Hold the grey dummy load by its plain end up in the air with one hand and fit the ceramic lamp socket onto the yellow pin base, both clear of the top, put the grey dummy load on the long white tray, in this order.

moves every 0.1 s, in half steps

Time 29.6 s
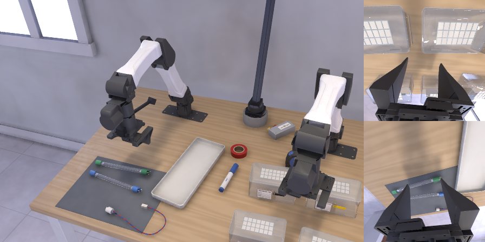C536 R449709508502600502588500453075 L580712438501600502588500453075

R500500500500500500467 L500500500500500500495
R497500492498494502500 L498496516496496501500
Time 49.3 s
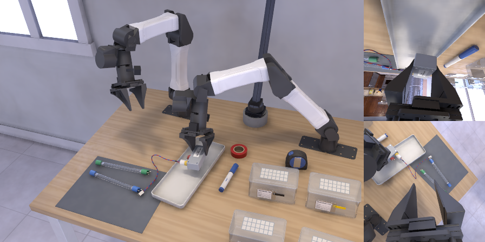C536 R451676508509585448418477448044 L499720503477586455594507466044

hold
L492508503499498508500
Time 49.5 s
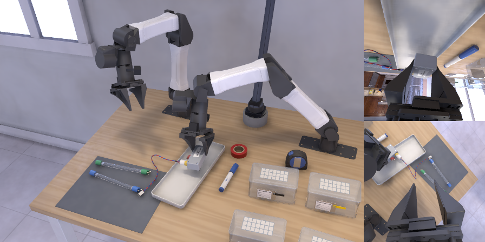C536 R451676508509585448418477448044 L499720504477586455594507466044

L489522510502496512500
L491532507502494512500
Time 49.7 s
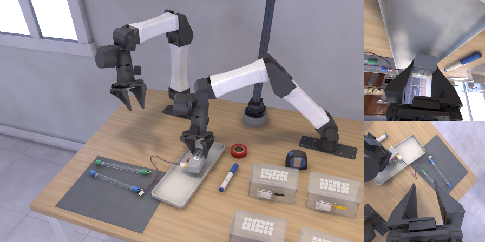C536 R451676508509585448418477448044 L498725505476586456594510468044

L491530507500496512500
L491520505
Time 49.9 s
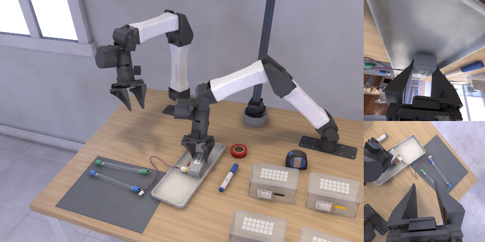C536 R451676508509585448418477448044 L498728505475586456594511469044

L492508503499500508500
L496504501
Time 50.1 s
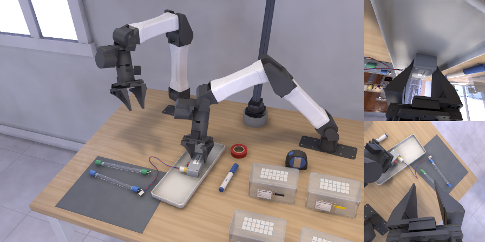C536 R451676508509585448418477448044 L497729505473585455594514469044

hold
hold
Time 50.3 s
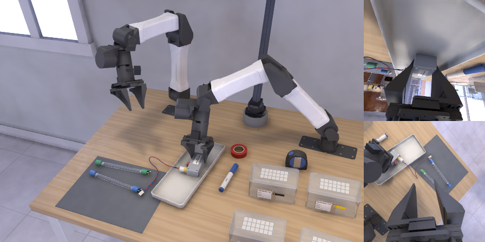C536 R451676508509585448418477448044 L497730505473585455594514469044

L501502504500500502520
hold
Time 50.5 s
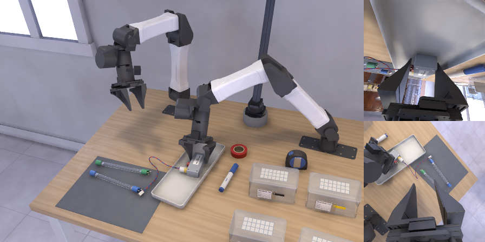C536 R451676508509585448418477448044 L497729506472585455594514469064

L502504500
hold
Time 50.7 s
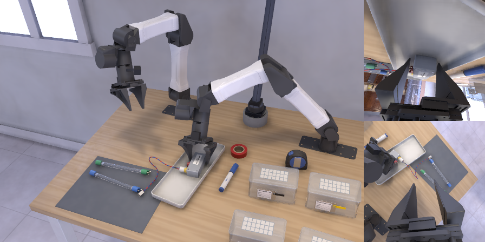C536 R451676508509585448418477448044 L497730505472585455594514469064

L503482508
L506458513
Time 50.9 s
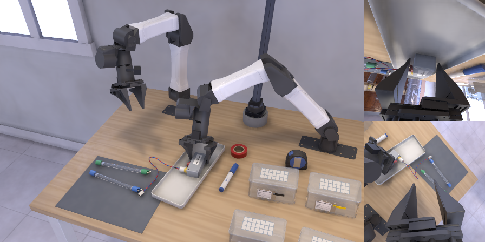C536 R451676508509585448418477448044 L498729506472585455594514469064

L513430510500500502500
L523406503501498508500
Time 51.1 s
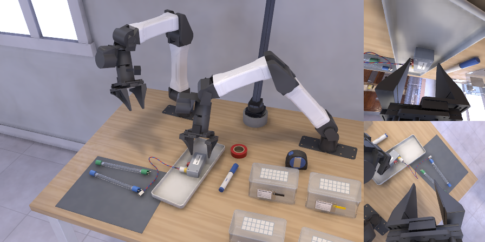C536 R451676508509585448418477448044 L499722507472585455594514469064

L531398494500496512511
L537404489500496514500
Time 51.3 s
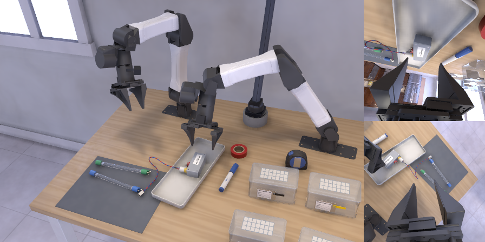C536 R451676508509585448418477448044 L502711506469584455594519470075

L538424485500496514500
L536444485501496510500
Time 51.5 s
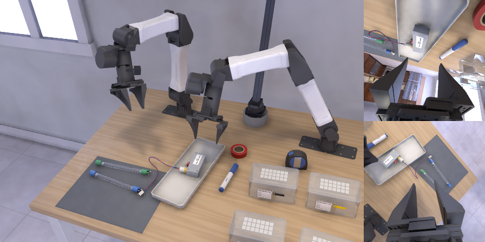C536 R451676508509585448418477448044 L506704504466582454593523471075

L525464489501498506500
L511480492501498504500
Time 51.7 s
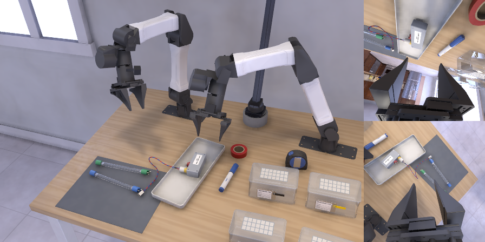C536 R451676508509585448418477448044 L508702503465582454593524472075

hold
hold
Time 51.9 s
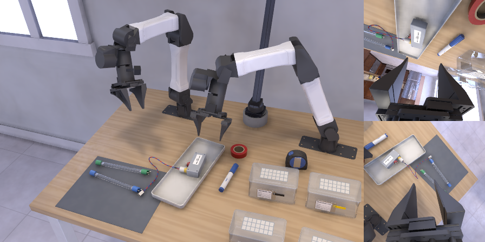C536 R451676508509585448418477448044 L508701503465582454593525472075

hold
hold
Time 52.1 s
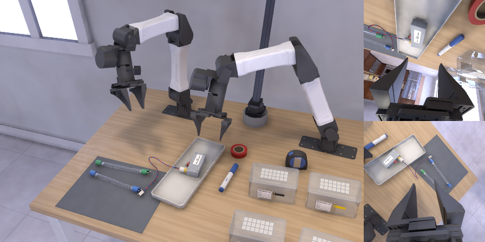C536 R451676508509585448418477448044 L508701503465582454593524472075

hold
hold
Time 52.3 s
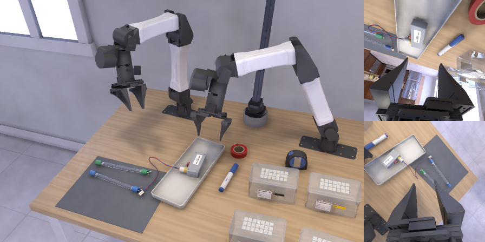C536 R451676508509585448418477448044 L508701503465582454593524472075

hold
hold
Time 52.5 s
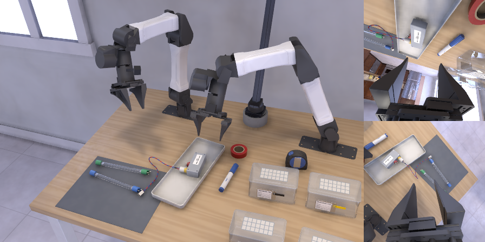C536 R451676508509585448418477448044 L508701503465582454593524472075

done
